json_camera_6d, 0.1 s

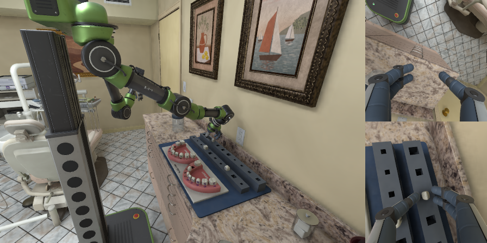R 212 111 1186, 8 64 76, 95 -27 12, 24, tips 0 -21 145, 12 19 147, -12 21 146. L -382 -203 1471, 0 88 47, -65 -35 68, 50, tips 0 34 146, 12 -33 146, -12 -33 146. Base. Camera 634, 1 -93 -37
{"right": {"position": [0.212, 0.111, 1.186], "rotation": [-0.284, -0.716, 0.637, 0.955, -0.270, 0.122], "gripper": 0.024, "thumb": [0.000, -0.021, 0.145], "index": [0.012, 0.019, 0.147], "middle": [-0.012, 0.021, 0.146]}, "left": {"position": [-0.382, -0.203, 1.471], "rotation": [-0.763, 0.304, -0.570, -0.646, -0.353, 0.677], "gripper": 0.050, "thumb": [0.000, 0.034, 0.146], "index": [0.012, -0.033, 0.146], "middle": [-0.012, -0.033, 0.146]}, "base": [0.000, 0.000, 0.000]}

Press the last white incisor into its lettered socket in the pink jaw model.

{"right": {"position": [0.212, 0.122, 1.190], "rotation": [-0.289, -0.715, 0.637, 0.954, -0.273, 0.127], "gripper": 0.016, "thumb": [0.000, -0.017, 0.145], "index": [0.012, 0.014, 0.147], "middle": [-0.012, 0.017, 0.146]}, "left": {"position": [-0.382, -0.203, 1.471], "rotation": [-0.763, 0.304, -0.570, -0.646, -0.353, 0.677], "gripper": 0.050, "thumb": [0.000, 0.033, 0.145], "index": [0.012, -0.033, 0.146], "middle": [-0.012, -0.033, 0.146]}, "base": [0.000, 0.000, 0.000]}
